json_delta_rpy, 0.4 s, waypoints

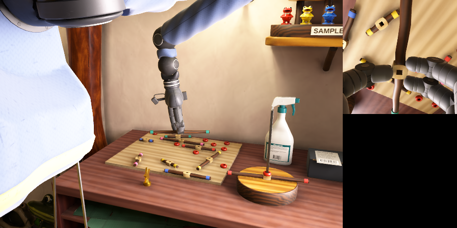R 736 -113 132, 9 -14 -99, 85 52 0, 15, tips 0 -21 158, 15 17 160, -15 17 160. Base. Camera -331 -591 524, 87 42 -27, 43 -90 0

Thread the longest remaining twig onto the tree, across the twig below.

{"arm": {"position": {"x": -19.8, "y": -76.7, "z": 57.1}, "rotation": {"roll": -0.4, "pitch": 0.8, "yaw": 16.7}, "grip": 0.00, "thumb": {"thumb_x": 0.0, "thumb_y": 2.9, "thumb_z": -1.1}, "index": {"index_x": 0.0, "index_y": -2.3, "index_z": -1.1}, "middle": {"middle_x": 0.0, "middle_y": -2.3, "middle_z": -1.2}}}
